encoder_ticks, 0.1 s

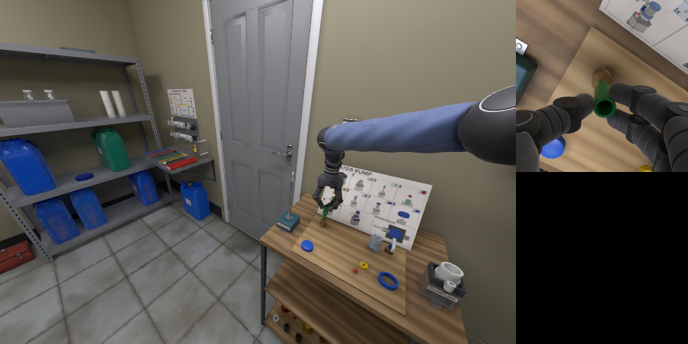R joints 114 -12 -124 62 -67 37 -135, 871 234 137, 2 -3 -100, 51 -86 3, 12, tips 0 -19 177, 15 16 178, -15 16 178. Torso joints 571. Base. Camera 129 58 640, 70 57 -43, 63 -78 0
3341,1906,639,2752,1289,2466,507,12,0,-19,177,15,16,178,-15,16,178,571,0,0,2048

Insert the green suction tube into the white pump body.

3343,1906,640,2752,1289,2467,507,0,0,-4,170,15,6,174,-15,6,174,572,0,0,2048
